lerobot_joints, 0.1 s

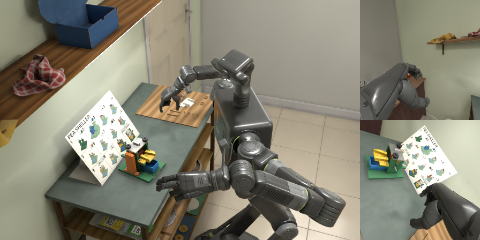R joints 108 126 -101 143 73 -66 16, 235 -425 197, 0 -6 -100, 100 2 0, 45, tips 15 6 125, 15 88 126, 6 44 74, -10 40 66, -21 39 59. L joints 83 118 -48 122 -70 41 -141, 333 419 508, 61 -45 -65, -80 -35 -50, 61, tips 15 -8 124, 24 -85 125, 6 -85 125, -10 -40 66, -21 -39 59. Torso joints 366. Base. Camera 406 1268 1382, -11 -80 -59, -99 16 -3
{"right_j1.pos": 108.0, "right_j2.pos": 126.2, "right_j3.pos": -101.1, "right_j4.pos": 142.5, "right_j5.pos": 73.1, "right_j6.pos": -65.5, "right_j7.pos": 16.2, "right_grip.pos": 47, "right_thumb_x.pos": 14.8, "right_thumb_y.pos": 5.6, "right_thumb_z.pos": 124.5, "right_index_x.pos": 14.8, "right_index_y.pos": 88.1, "right_index_z.pos": 125.8, "right_middle_x.pos": 6.1, "right_middle_y.pos": 43.7, "right_middle_z.pos": 73.9, "right_ring_x.pos": -9.7, "right_ring_y.pos": 40.3, "right_ring_z.pos": 66.1, "right_little_x.pos": -21.1, "right_little_y.pos": 38.8, "right_little_z.pos": 59.4, "left_j1.pos": 83.3, "left_j2.pos": 118.1, "left_j3.pos": -47.9, "left_j4.pos": 122.5, "left_j5.pos": -69.8, "left_j6.pos": 40.8, "left_j7.pos": -140.6, "left_grip.pos": 64, "left_thumb_x.pos": 14.8, "left_thumb_y.pos": -8.3, "left_thumb_z.pos": 124.4, "left_index_x.pos": 23.9, "left_index_y.pos": -84.7, "left_index_z.pos": 125.4, "left_middle_x.pos": 6.1, "left_middle_y.pos": -84.7, "left_middle_z.pos": 125.3, "left_ring_x.pos": -9.8, "left_ring_y.pos": -40.0, "left_ring_z.pos": 65.8, "left_little_x.pos": -21.5, "left_little_y.pos": -39.5, "left_little_z.pos": 59.5, "t1.pos": 366.0, "forward.pos": 0.0, "left.pos": 0.0, "turn_left.pos": 0.0}

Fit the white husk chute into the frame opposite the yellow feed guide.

{"right_j1.pos": 108.4, "right_j2.pos": 131.6, "right_j3.pos": -100.6, "right_j4.pos": 141.4, "right_j5.pos": 68.8, "right_j6.pos": -67.8, "right_j7.pos": 24.7, "right_grip.pos": 47, "right_thumb_x.pos": 15.0, "right_thumb_y.pos": 5.3, "right_thumb_z.pos": 124.5, "right_index_x.pos": 14.8, "right_index_y.pos": 88.2, "right_index_z.pos": 125.8, "right_middle_x.pos": 6.1, "right_middle_y.pos": 43.8, "right_middle_z.pos": 73.7, "right_ring_x.pos": -9.8, "right_ring_y.pos": 40.6, "right_ring_z.pos": 65.7, "right_little_x.pos": -21.0, "right_little_y.pos": 39.5, "right_little_z.pos": 58.6, "left_j1.pos": 83.2, "left_j2.pos": 118.1, "left_j3.pos": -48.0, "left_j4.pos": 122.5, "left_j5.pos": -69.9, "left_j6.pos": 40.7, "left_j7.pos": -140.6, "left_grip.pos": 64, "left_thumb_x.pos": 14.9, "left_thumb_y.pos": -8.1, "left_thumb_z.pos": 124.3, "left_index_x.pos": 23.8, "left_index_y.pos": -84.9, "left_index_z.pos": 125.4, "left_middle_x.pos": 6.0, "left_middle_y.pos": -84.9, "left_middle_z.pos": 125.3, "left_ring_x.pos": -9.8, "left_ring_y.pos": -40.0, "left_ring_z.pos": 65.9, "left_little_x.pos": -21.3, "left_little_y.pos": -39.5, "left_little_z.pos": 59.5, "t1.pos": 366.6, "forward.pos": 0.0, "left.pos": 0.0, "turn_left.pos": 0.0}
